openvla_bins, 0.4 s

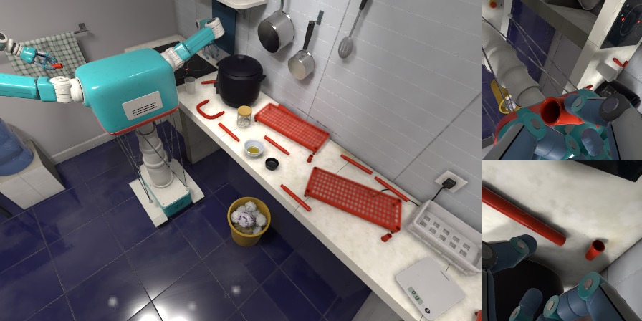R -206 -754 1727, 28 84 46, 94 -33 4, 56, tips 0 -35 124, -17 0 79, 0 35 123, -33 0 123. L -1007 -509 1273, 61 23 76, -24 -86 45, 17, tips 0 12 123, -17 0 79, 0 -18 127, -33 0 123. Base. Camera 1021, 6 -63 -78

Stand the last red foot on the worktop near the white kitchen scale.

171 143 133 103 87 95 114 128 128 128 128 128 128 128 128 128 128 128 128 128 128 128 128 128 128 6 128 128 128 128 128 128 128 128 128 128 128 128 128 128 128
